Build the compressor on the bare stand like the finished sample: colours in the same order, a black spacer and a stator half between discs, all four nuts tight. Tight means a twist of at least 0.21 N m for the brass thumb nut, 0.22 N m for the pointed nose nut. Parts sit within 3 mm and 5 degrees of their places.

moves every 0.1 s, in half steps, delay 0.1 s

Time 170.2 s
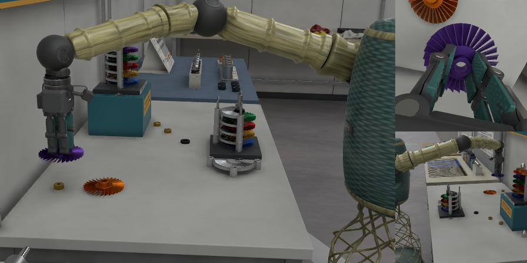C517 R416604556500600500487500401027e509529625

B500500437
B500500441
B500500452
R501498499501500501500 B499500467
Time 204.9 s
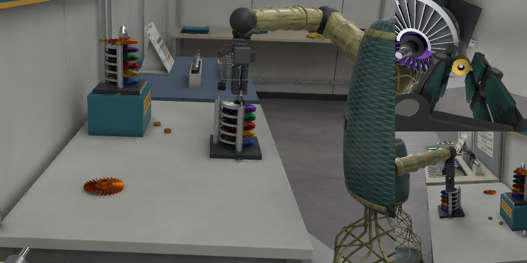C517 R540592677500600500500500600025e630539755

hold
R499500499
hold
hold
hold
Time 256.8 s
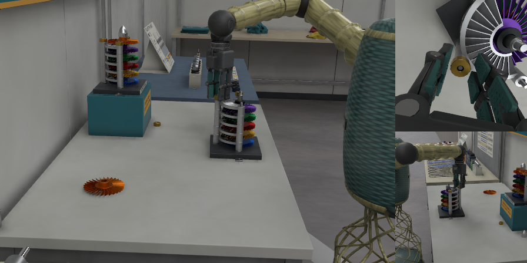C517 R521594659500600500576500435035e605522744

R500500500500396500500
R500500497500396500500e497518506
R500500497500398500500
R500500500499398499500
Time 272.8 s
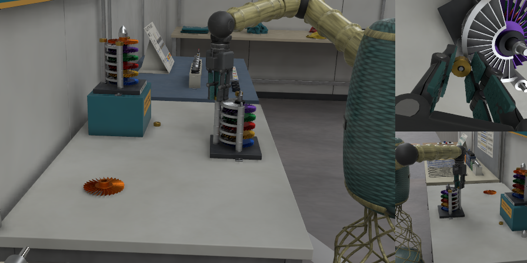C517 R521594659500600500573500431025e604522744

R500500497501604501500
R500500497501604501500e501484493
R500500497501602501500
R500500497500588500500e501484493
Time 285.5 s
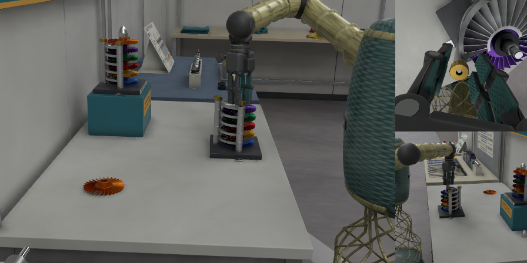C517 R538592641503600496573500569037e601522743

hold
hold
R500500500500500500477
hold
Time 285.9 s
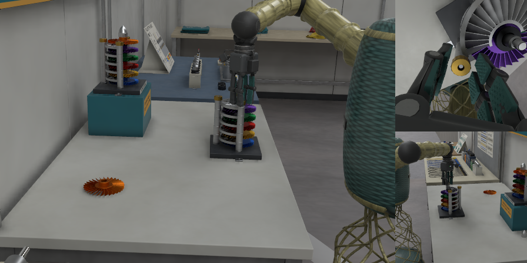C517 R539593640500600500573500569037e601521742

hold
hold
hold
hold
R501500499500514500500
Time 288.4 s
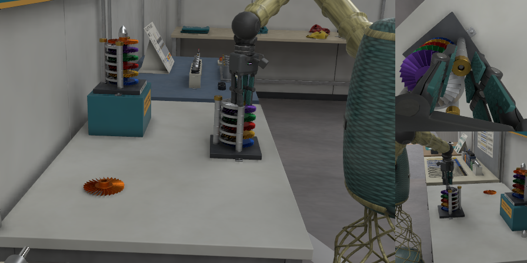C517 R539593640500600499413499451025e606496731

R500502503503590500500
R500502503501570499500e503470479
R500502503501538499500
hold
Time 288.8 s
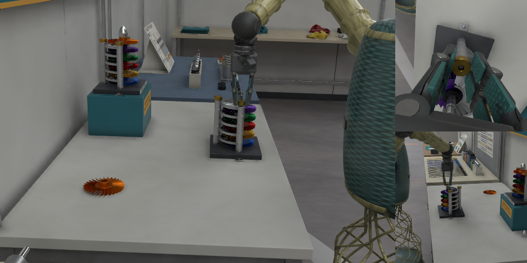C517 R539593639500600500400500510025e608489727

hold
R501502501501486499510
R500502500501468499500e493514510
R501500499500436500500
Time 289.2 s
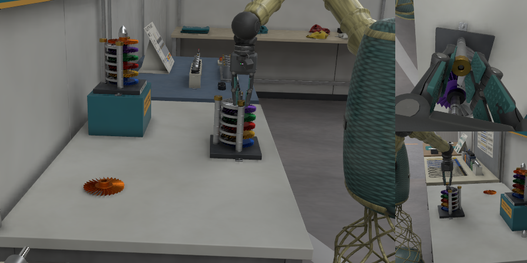C517 R539593640500600500401500517030e608489726

R501500499500408500500e491534522
R500498497500396500500e490540523
R499500499501394499500
R499500499500394500500e491536519
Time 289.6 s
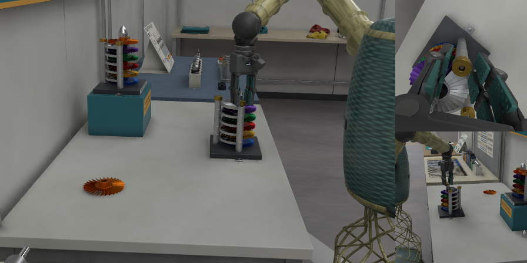C517 R539593640500600500406500466035e606496731

R501500499499394499500
R501500499499394499500e492536517
R500500500500396500500
R499500499500396500500e491532513
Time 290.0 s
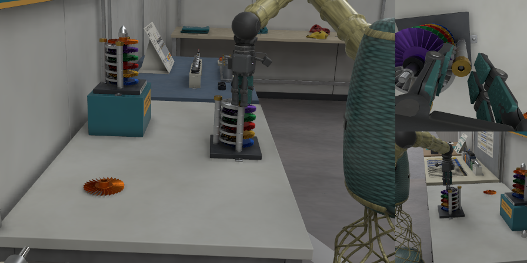C517 R539593640500600500468500405035e604503735

R500500497500394500500
R500502500500394500500e492530512
R500500500501394499500
R501500499500394500500e493528510
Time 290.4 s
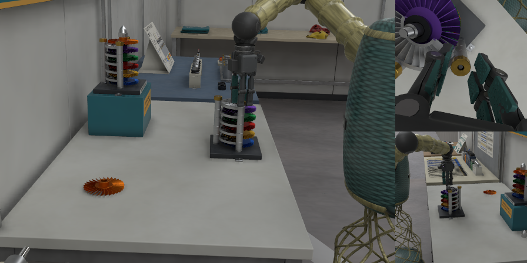C517 R539593640500600500545500411035e603509738

R500500497499394499500
R500500500499394499500e493528507
R500500500500394500500
R501500499500394500500e493526507
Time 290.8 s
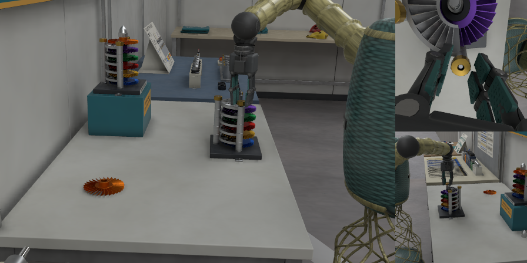C517 R539593640500600500592500460035e602515740

R500500497500394500500
R499500499500396500500e493524507
R500500500500394500500
R501500499499394499500
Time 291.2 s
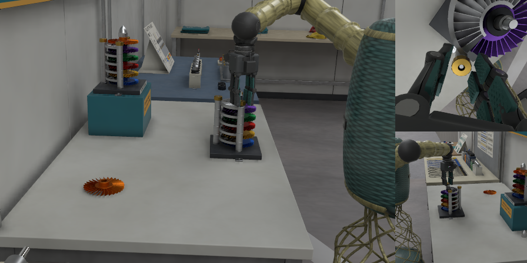C517 R539593640500600500588500547035e600520741

R500498497499396499500e495520506
R499500499500398500500
R500502500500398500500e495522506
R501500499500398500500
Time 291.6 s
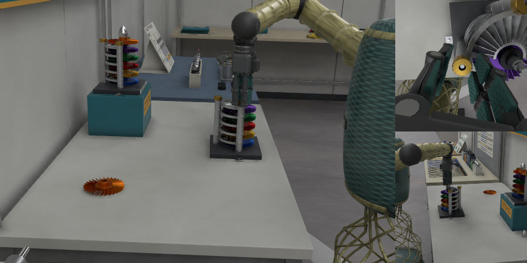C517 R539593639500600500538500592035e599524742

R501500499500398500500e494520503
R501500499500406500500
R499500499499418499500
R499500499500446500479
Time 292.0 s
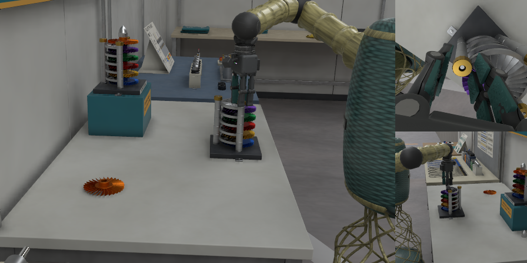C517 R539593640500600500456500590035e598528743

R501500499500490500500e499508501
R501500499500534500500
R501498499500572500500
R503498497500594500500e503484494
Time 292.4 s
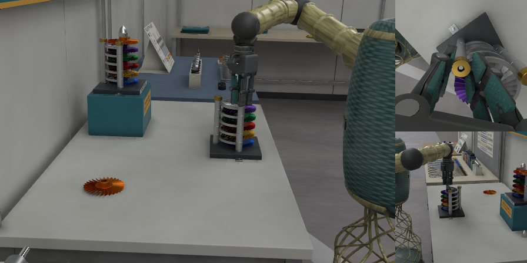C517 R539593640500600500441500581025e598528744

R503498497500602500500
R503498497500604500500e503482494
R503500497501604499500
R503500497500604500500e504484496
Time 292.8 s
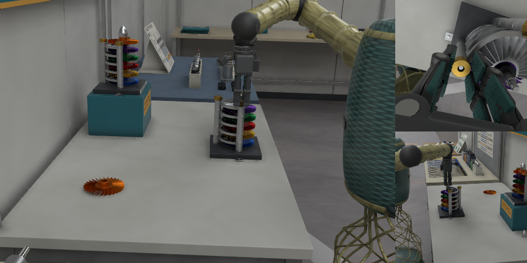C517 R539593640500600500505500600025e599525743

R503500497500604500500
R503500497500606500500e504480493
R503500497500608500500
R501500496500608500500e504480493
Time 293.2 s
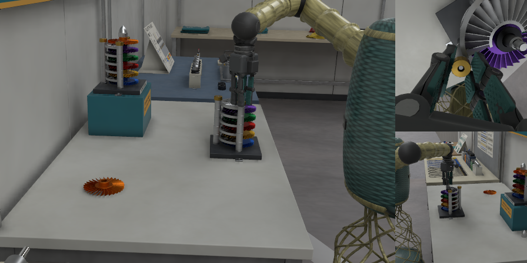C517 R539593640500600500580500560025e600521742

R501500496500608500500
R501500496500608500500e504478493
R501500496500608500500
R501500496500608500500e502478491
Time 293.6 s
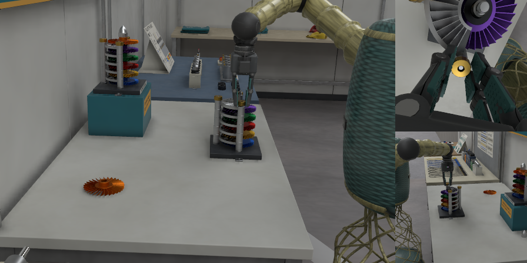C517 R539593640500600500600500495025e602516740

R500500497500608500500
R500500497500608500500e504476490
R500500497501608501500
R500500497501608501500e505474488
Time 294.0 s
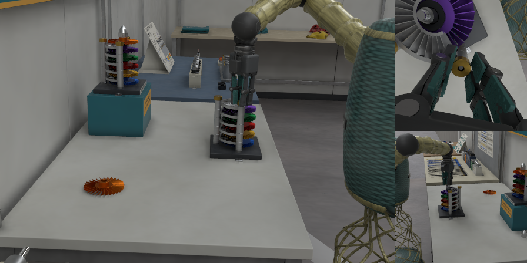C517 R539593640500600500566500425025e603511738

R500500497501606501500
R500500497501606501500e505472486
R499500499501606501500
R500500500500606500500e506468484
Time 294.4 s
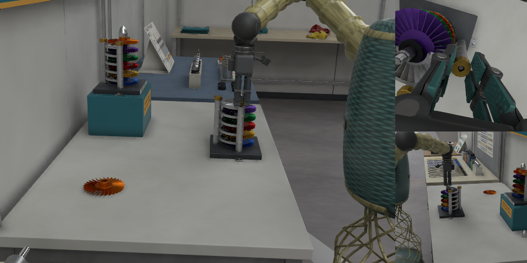C517 R539593640500600500483500402025e604505736

R500500500500606500500e506468484
R500500500501608501500e506466481
R500500500503606500500
R500500500501604499500e507462477
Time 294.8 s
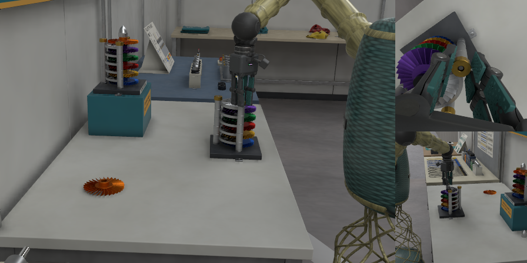C517 R539593639500600500417500444025e605498732

R500500500501594501500
R501500501501580501500e508470480
R501498501501552499500
R501498501501520499500
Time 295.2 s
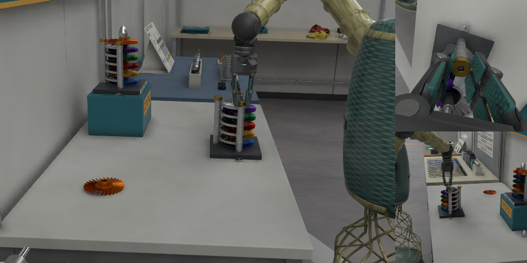C517 R539593639500600500401500511025e607490727

hold
hold
R500500500500500500500
hold
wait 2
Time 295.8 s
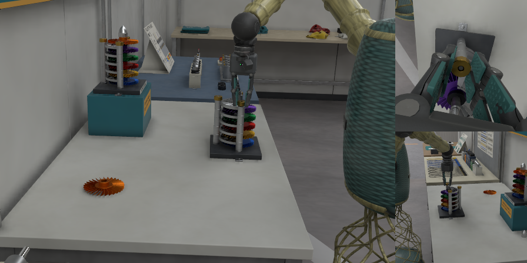C517 R539593639500600499402500521025e607489727

R500500500500500500500
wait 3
R500500500500484500510
R500498500500466500500
R500498500500436500500e494524516
R500500500500410500500e491536522
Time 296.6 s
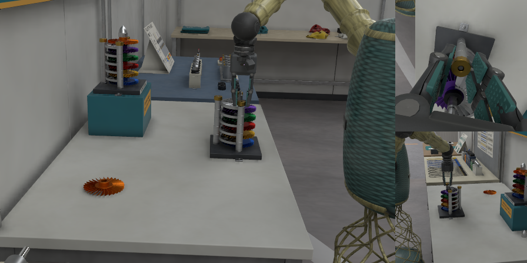C517 R539593639500600499400500509034e607490727

R499502499500396500500e490540523
R501500499500396500500e490540520
R501500499500394500500
R500500500500394500500e491534516
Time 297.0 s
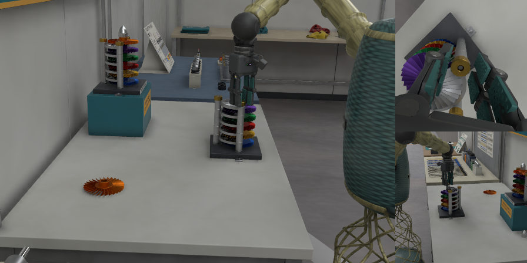C517 R539593639500600500420500440035e605498732

R500500497500394500500
R499500499500394500500e491534516
R500500497501394499500
R501500499500396497500e492530512
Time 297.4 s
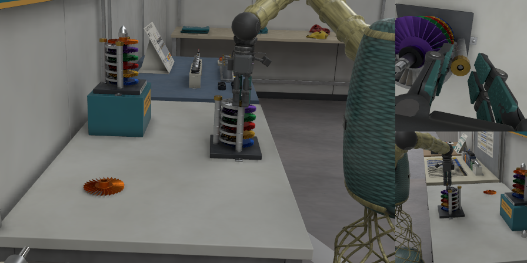C517 R539593639500600500477500403035e604505736

R501500499499394499500
R500500500499394499500e495530514
R500500500500396500500
R499500499500394500500e493526510
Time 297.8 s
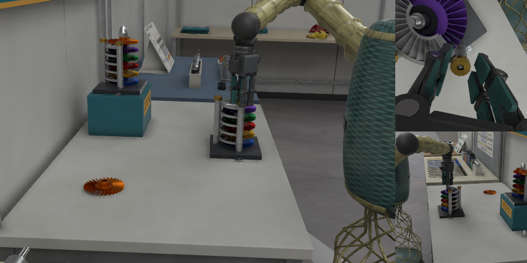C517 R539593639500600500554500416035e602511738

R500500497500394500500
R500500500500394500500e495526509
R501500499500394500500
R500500497499396499500e493524507
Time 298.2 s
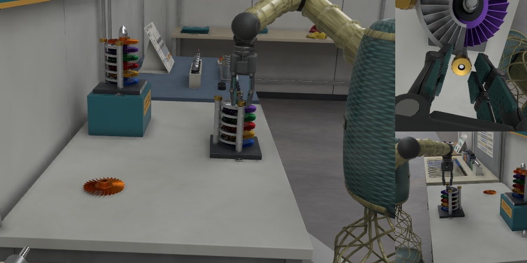C517 R539593640500600500599500489035e601516740

R500500497499396499500
R500500500500394500500e495522506
R500500500500394500500
R500500500500394500500e496518504
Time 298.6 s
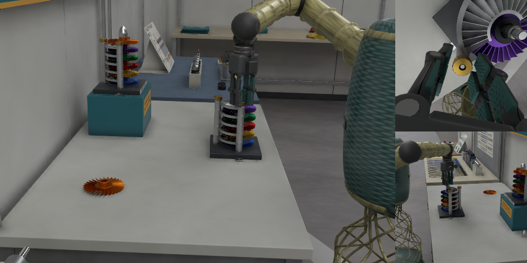C517 R539593639500600500583500555035e600521742

R500500500500396500500
R500500497499398499500e495522506
R500500497499400499500
R500500500500398500500e494520503
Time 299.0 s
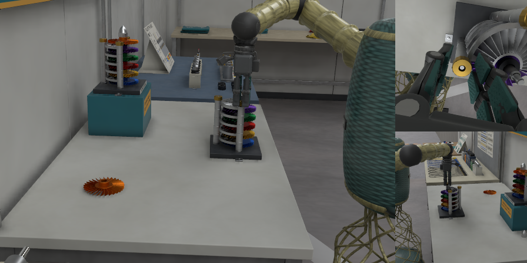C517 R539593640500600500519500598035e599525743

R500500500500404500500
R501500499500418500500
R500500497500446500479
R500500497500490500500e497506500
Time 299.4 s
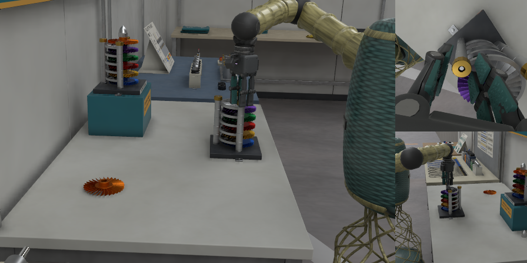C517 R539593640500600500449500586035e598528743

R500500500500534500500e500502500
R503500497500572500500
R501500496500594500500e503484497
R501500496500602500500
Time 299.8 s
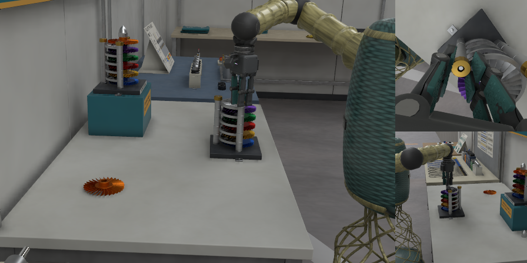C517 R539593640500600500459500591025e598528743

R501500496500604500500e504482496
R501500496500604500500
R501500496500604500500e504484496
R501500496500604500500
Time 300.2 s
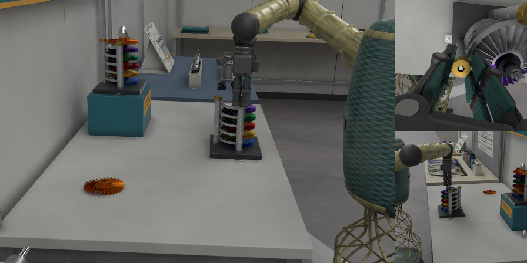C517 R539593640500600500525500597025e599524742

R501500496500606500500e503482494
R501500496500606500500
R501500496500608500500e504480493
R500500494501608501500
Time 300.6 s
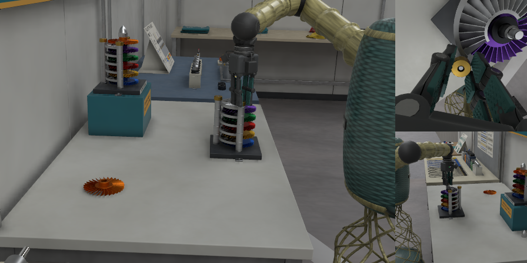C517 R539593640500600500590500544025e600520741

R500500494501606501500e503480494
R500500494500608500500
R500500494499608501500e505478491
R500500494499606501500
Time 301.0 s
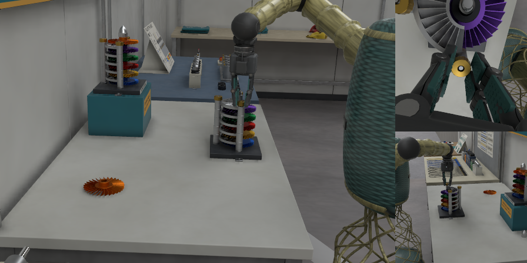C517 R539593640500600501597500475025e601515740

R498500496499608501500e507480493
R498500496501608501500
R498500496501608501500e505474491
R498500496501608501500
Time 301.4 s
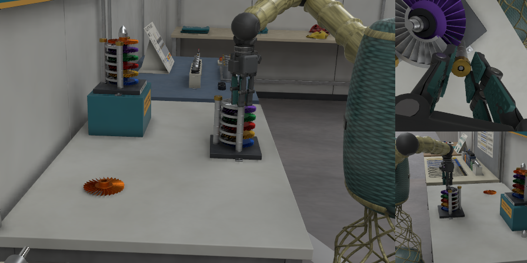C517 R539594640500600500541500409025e602510738

R498500496501606501500e507470490
R500500497501606501500
R499500499501608501500e506468484
R499500499501608501500
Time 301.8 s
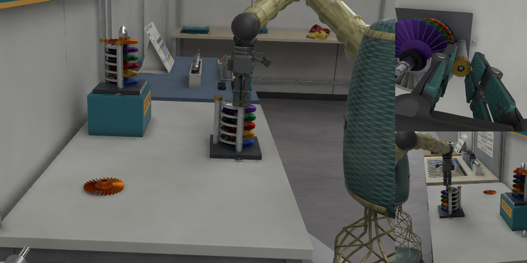C517 R539594640500600500464500407025e604504735

R499500499501606501500e506466481
R499500499501606501500
R499500499501606501500e507462477
R499500499501594501500
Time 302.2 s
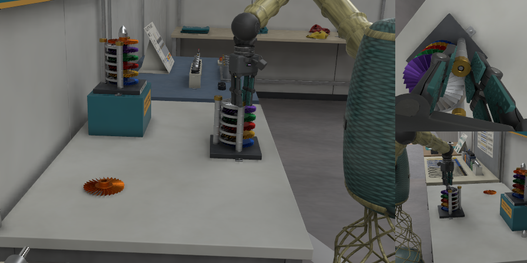C517 R539594639500600500408500462025e605496731

R500500500501580501500e506470481
R500500500501552501500
R500500500500520500500
hold
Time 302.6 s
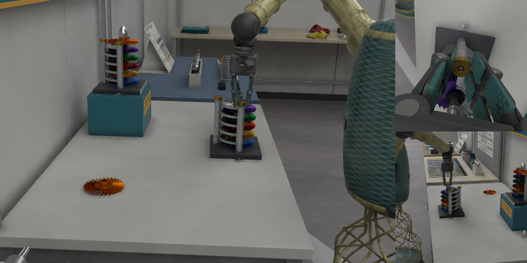C517 R539594639500600500401500516025e607490727

hold
R500500500500486500510
R500500500500468500500
R500500500500438500500e495526517
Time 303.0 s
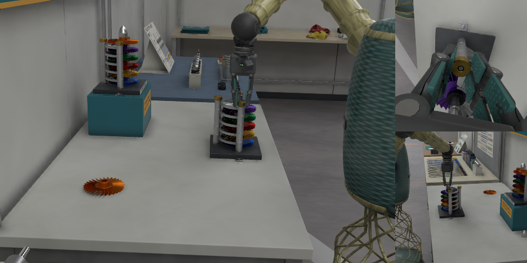C517 R539594639500600500402500519025e607490727

R500498497500410500500
R500500497500396500500e491540524
R500500497500394500500
R500500500499394499500e492538520
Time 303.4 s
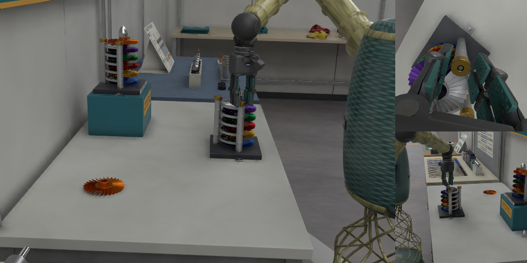C517 R539594639500600500406500466035e605496731

R500500500499394499500e492536520
R500502500500394500500e492536517
R500500497500396500500
R500500497500394500500e492530512
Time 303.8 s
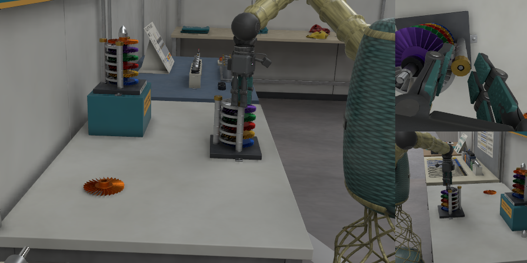C517 R539594640500600500468500405035e604504735

R501500499500394500500
R500500500500394497500e491530513
R500498500501394499500
R500500497500394500500e493526510
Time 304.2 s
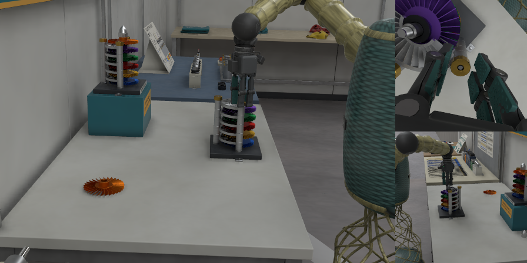C517 R539594639500600500536500407035e602510738

R500500497500396500500
R500502500499394499500e495526509
R500500500499394499500
R501500499500396500500e495526509
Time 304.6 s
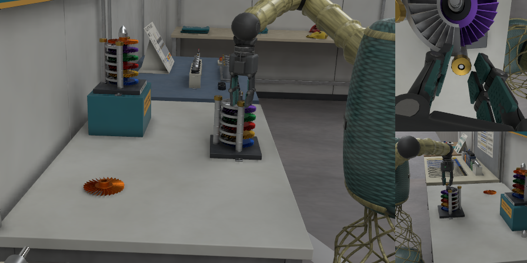C517 R539594639500600500595500470035e601515740

R500500497500396500500
R499500499499394499500e493522505
R499500499499394499500
R501500499500398500500e495522506
